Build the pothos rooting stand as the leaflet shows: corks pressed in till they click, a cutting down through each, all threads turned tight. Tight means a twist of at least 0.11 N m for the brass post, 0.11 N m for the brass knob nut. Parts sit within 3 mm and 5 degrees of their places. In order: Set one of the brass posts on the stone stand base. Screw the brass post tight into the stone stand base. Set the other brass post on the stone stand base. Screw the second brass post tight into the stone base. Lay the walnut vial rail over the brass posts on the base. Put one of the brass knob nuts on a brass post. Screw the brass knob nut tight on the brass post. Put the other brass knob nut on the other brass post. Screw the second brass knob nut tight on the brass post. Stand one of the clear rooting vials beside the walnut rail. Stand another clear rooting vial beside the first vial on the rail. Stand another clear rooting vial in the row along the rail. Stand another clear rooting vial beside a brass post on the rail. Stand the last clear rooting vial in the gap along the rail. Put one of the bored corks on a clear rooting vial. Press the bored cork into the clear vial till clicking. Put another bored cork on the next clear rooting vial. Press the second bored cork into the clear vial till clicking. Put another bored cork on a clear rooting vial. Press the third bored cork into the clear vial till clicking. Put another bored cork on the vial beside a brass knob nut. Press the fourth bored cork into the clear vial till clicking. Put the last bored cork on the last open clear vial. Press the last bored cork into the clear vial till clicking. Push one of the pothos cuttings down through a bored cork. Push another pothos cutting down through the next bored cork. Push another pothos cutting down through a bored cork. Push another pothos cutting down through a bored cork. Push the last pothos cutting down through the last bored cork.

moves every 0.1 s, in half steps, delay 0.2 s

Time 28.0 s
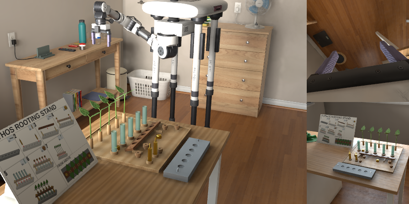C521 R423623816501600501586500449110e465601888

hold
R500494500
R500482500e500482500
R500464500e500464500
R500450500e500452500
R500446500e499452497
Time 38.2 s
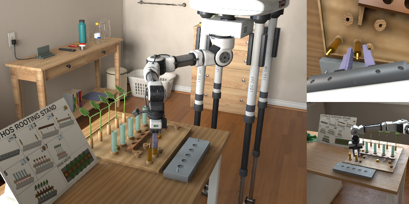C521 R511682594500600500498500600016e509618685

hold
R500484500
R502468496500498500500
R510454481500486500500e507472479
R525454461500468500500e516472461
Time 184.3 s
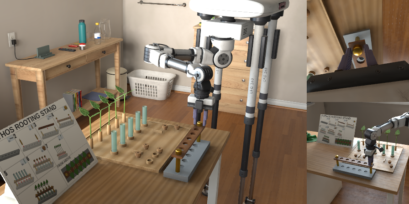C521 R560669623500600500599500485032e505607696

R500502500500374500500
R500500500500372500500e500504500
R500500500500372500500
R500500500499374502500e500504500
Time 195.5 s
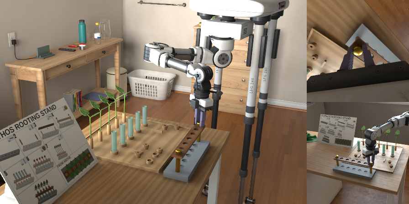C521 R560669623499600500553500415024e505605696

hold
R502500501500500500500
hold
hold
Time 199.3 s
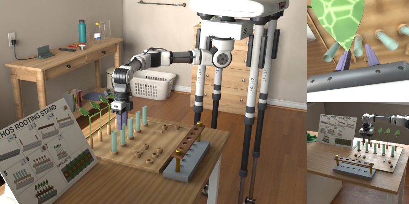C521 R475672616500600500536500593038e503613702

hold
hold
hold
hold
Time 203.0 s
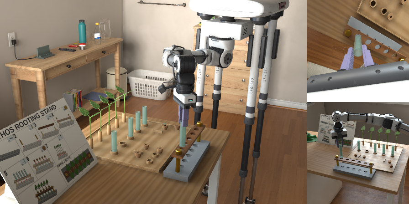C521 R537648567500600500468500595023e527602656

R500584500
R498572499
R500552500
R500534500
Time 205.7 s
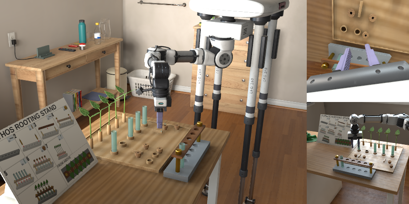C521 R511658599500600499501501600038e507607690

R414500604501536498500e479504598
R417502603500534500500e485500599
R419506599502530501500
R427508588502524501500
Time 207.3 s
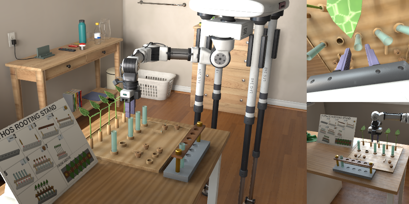C521 R482669634500600500536500593038e502612723

R500514500
hold
hold
R500500500500500500480
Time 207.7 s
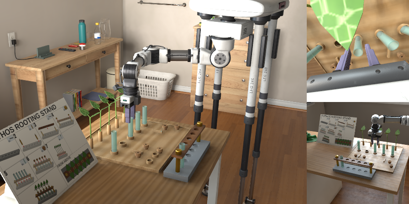C521 R482672634500600500536500593038e502614723

hold
hold
hold
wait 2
R500500500500500500492
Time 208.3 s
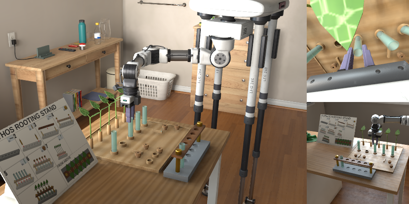C521 R482672634500600500536500593023e502614723

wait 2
R500486500
R504470497
R515456485
R531452469e500474475
R555450448e501470453
R574448431e504466438
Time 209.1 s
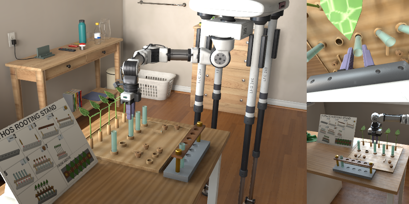C521 R484665632499600500536500593023e502611721

R587450420e507472424
R590454417e511476417
R591458415e516474415
R591458415e522474409
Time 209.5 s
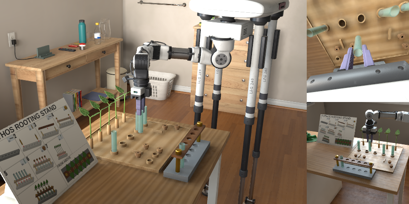C521 R499655618499600501536500593023e503605707

R591458415e527476412
R591460415e532480411
R592464413499500497500e541480404
R592466413e547478409
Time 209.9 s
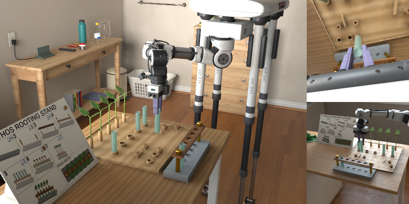C521 R517647601499600501536500593023e508600688

R588470418
R578478426
R559492445
R536504467
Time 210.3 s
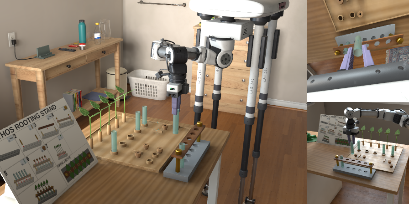C521 R535640584500600501536499593023e518597670

R515506485
hold
hold
hold
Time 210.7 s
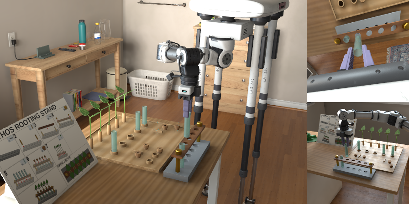C521 R542640578500600500536500593023e521597665

R499518502e496504503
R499534502499500502500e494512503
R499546502e492516507
R499552502
R497568501
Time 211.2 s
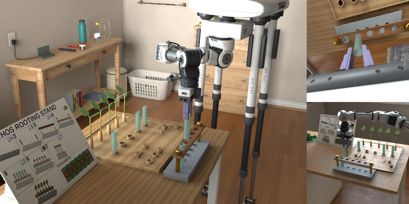C521 R542644578499600500536500593023e520599666

R498584499
R498584499e494538503
R500570500
R500550500
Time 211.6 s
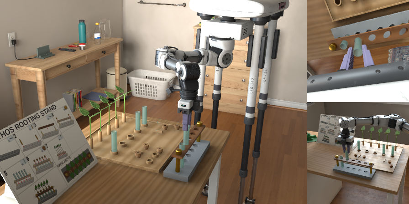C521 R542659578500600500536500593023e519607666

R500536500
R500518500
hold
hold
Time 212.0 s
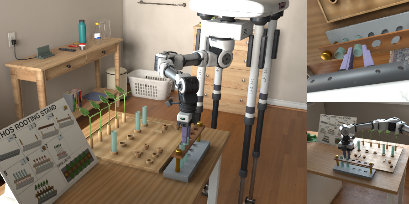C521 R542669578499600500536500593023e518611666

hold
R500502500500502500510
R500502500500502500508
hold
hold
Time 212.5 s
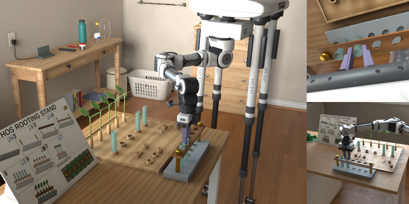C521 R542669578499600500537501593023e518611667

hold
hold
R500500500
hold
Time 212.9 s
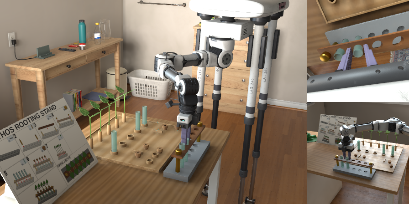C521 R542669578499600500537500593031e518611667

hold
R500484500
R497468501500500500507
R479460505
R452464513
R415470522e479480530
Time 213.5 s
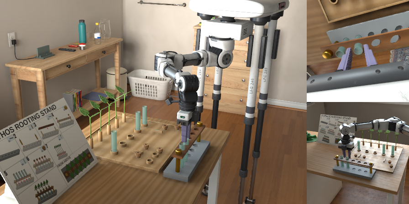C521 R540664579499600500537501593038e518609667

R386478529e475484539
R371484533e474490543
R368490533500498500500e479496534
R368492533e483498532
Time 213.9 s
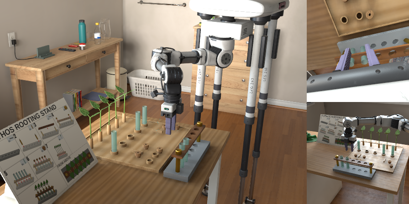C521 R520659584500600500537500593038e513606675

R367494535e488496523
R367494535
R368498533
R374504532
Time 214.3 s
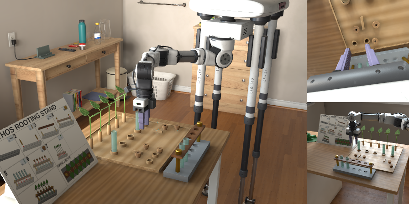C521 R493658591500600500536500593038e511605680

R386510529
R418516522e509502480
R450520512
R478514504
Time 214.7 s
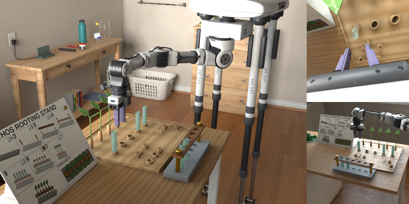C521 R470659597501600500536500593038e512607677

hold
hold
hold
R501510498502500501500
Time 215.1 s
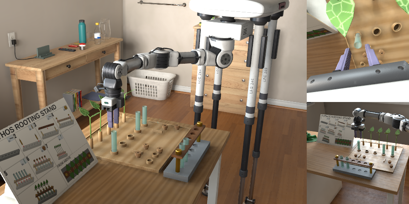C521 R467661597500600500536500593038e513607676

R501522498
R501538498
R498548499
R498544499
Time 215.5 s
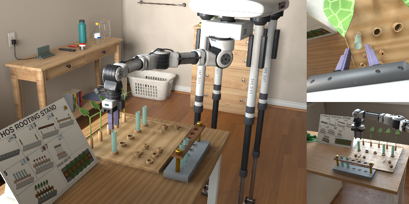C521 R468665597500600501536500593038e513609676

R501532498
hold
R500504500
hold
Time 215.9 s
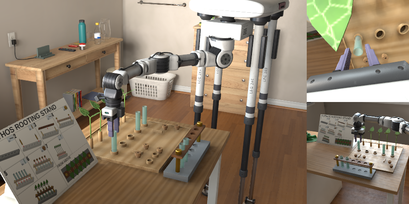C521 R468672597500600501536500593038e513613676

R500500500500500500480
R500500500
hold
hold
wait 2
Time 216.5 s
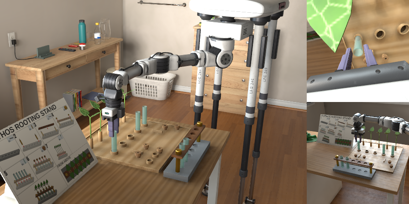C521 R467672597500600501536500593024e513613676

R500500500500500500491
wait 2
R500486500
R503470499
R519456499
R540452497e489472524
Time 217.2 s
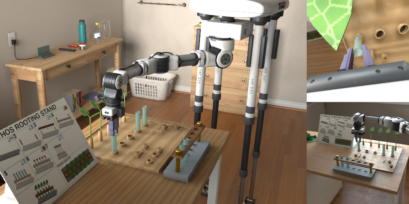C521 R468669597500600500536500593023e513612676

R572450493e485470533
R596450491e487470529
R615452489e490472527
R619452489
